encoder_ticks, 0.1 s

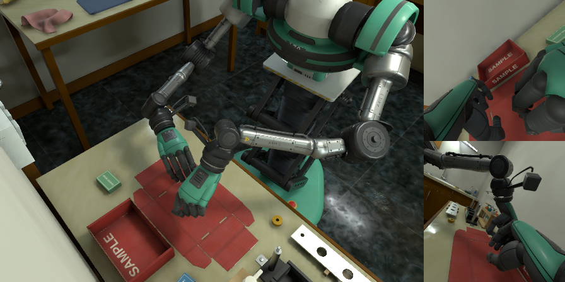R joints 42 21 -30 82 92 -53 -49, 578 8 70, 10 61 -78, 42 69 59, 11, tips 15 34 125, 21 60 126, 4 60 125, -12 61 122, -28 63 109. L joints 69 22 -59 81 32 -78 46, 642 78 61, -1 5 -100, -100 2 1, 22, tips 16 -21 106, 17 -73 108, 6 -43 74, -10 -40 66, -21 -39 60. Torso joints 229. Base. Camera 931 392 794, -49 -44 -75, -68 74 1
2525,2288,1707,2983,3094,1449,1496,11,15,34,125,21,60,126,4,60,125,-12,61,122,-28,63,109,2833,2301,1375,2966,2411,1157,2567,22,16,-21,106,17,-73,108,6,-43,74,-10,-40,66,-21,-39,60,229,0,0,2048

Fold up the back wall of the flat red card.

2516,2268,1722,2958,3133,1424,1327,11,15,33,125,21,60,126,4,60,126,-13,61,122,-28,62,110,2837,2273,1386,2894,2451,1188,2522,22,16,-21,107,16,-73,108,6,-43,75,-10,-40,65,-21,-39,60,229,0,0,2048
